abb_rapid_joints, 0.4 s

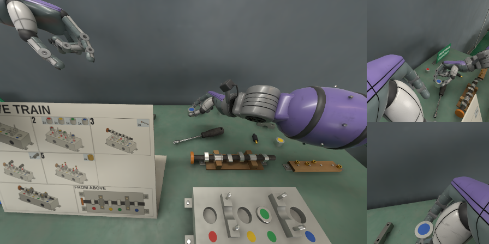R joints 110 54 -84 121 42 -44 113, 551 -35 142, 14 75 -64, 98 -18 0, 14, tips 15 26 124, 16 65 125, 6 45 63, -10 43 55. L joints 106 52 -26 86 115 -104 19, 461 224 341, -41 -49 -77, -77 64 0, 25, tips 15 -19 125, 15 -75 125, 6 -43 74, -10 -40 66. Torso joints 368. Base. Head 0 42. Camera 188 0 413, 74 0 -67, 0 -100 0
T_ROB_R: MoveAbsJ [110.2,53.8,-84.3,121.4,41.9,-43.9,113.2], vmax, fine, tool0;
T_ROB_R: g_MoveTo 13.6;
T_ROB_R: Set_thumb [14.9,26.4,124.0];
T_ROB_R: Set_index [15.6,65.2,125.4];
T_ROB_R: Set_middle [6.2,44.8,62.8];
T_ROB_R: Set_ring [-10.2,42.9,55.5];
T_ROB_L: MoveAbsJ [106.4,51.9,-25.5,85.8,115.3,-103.7,19.3], vmax, fine, tool0;
T_ROB_L: g_MoveTo 25.0;
T_ROB_L: Set_thumb [14.9,-19.0,124.9];
T_ROB_L: Set_index [14.7,-74.7,125.5];
T_ROB_L: Set_middle [6.4,-43.3,74.4];
T_ROB_L: Set_ring [-9.9,-40.2,65.8];
Set_torso [368.0];
Set_base [0.0,0.0,0.0];
Set_head [-0.1,42.3];

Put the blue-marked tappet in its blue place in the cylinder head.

T_ROB_R: MoveAbsJ [109.5,55.5,-84.0,123.7,41.6,-44.1,113.5], vmax, fine, tool0;
T_ROB_R: g_MoveTo 0.2;
T_ROB_R: Set_thumb [16.5,43.2,119.3];
T_ROB_R: Set_index [18.0,48.2,119.7];
T_ROB_R: Set_middle [6.2,44.3,63.1];
T_ROB_R: Set_ring [-10.2,42.5,55.8];
T_ROB_L: MoveAbsJ [106.4,51.9,-25.5,85.9,115.3,-103.7,19.4], vmax, fine, tool0;
T_ROB_L: g_MoveTo 24.9;
T_ROB_L: Set_thumb [15.0,-19.0,124.9];
T_ROB_L: Set_index [14.6,-74.5,125.4];
T_ROB_L: Set_middle [6.3,-43.4,74.6];
Set_base [0.0,-0.1,0.0];
